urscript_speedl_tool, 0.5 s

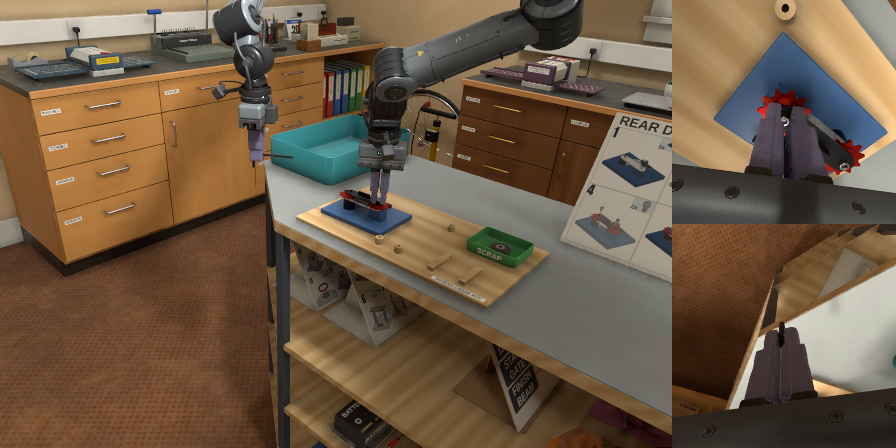R -162 418 1143, 0 100 0, 16 0 99, 4. L 112 470 1053, 0 100 0, -98 0 18, 9. Base. Camera 1409, 2 46 89, 100 -4 0

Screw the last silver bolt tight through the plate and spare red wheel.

speedl(in_tool([0.000, 0.000, 0.000, 0.00, 0.00, 0.00]), a=5) # right
rq_move(255) # right
speedl(in_tool([0.000, -0.001, 0.000, 0.00, 0.01, 2.24]), a=5) # left
rq_move(244) # left
set_base([0.000, 0.000, 0.000])
